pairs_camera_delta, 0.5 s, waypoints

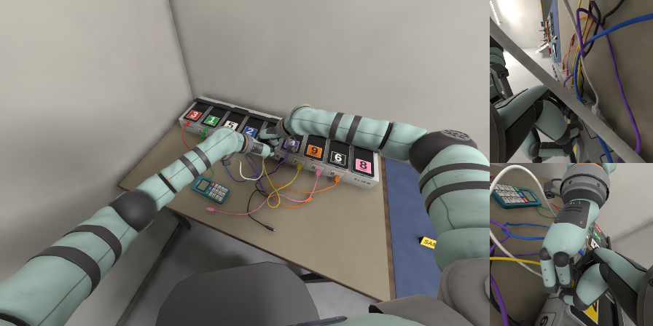R 77 -57 667, 0 54 84, -90 -37 24, 3, tips 15 26 91, 15 46 93, 6 37 53. L 78 -50 658, 29 -13 95, -93 -28 24, 0, tips 17 -32 89, 16 -46 90, 6 -37 54. Base. Head -9 46. Camera 1332, 2 -58 -81

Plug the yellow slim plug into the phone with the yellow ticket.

R: position x=+0 y=+0 z=+0 rotation rx=+0.0 ry=+0.1 rz=+0.0 grip=-3 thumb thumb_x=+2 thumb_y=+14 thumb_z=-7 index index_x=+3 index_y=-14 index_z=-10 middle middle_x=+0 middle_y=+0 middle_z=+0 | L: position x=-2 y=+2 z=-7 rotation rx=-0.1 ry=+0.0 rz=+0.0 grip=+3 thumb thumb_x=+0 thumb_y=+5 thumb_z=+0 index index_x=-1 index_y=-5 index_z=+0 middle middle_x=+0 middle_y=+0 middle_z=+1 | base forward=+0 left=+0 turn_left=+0.0
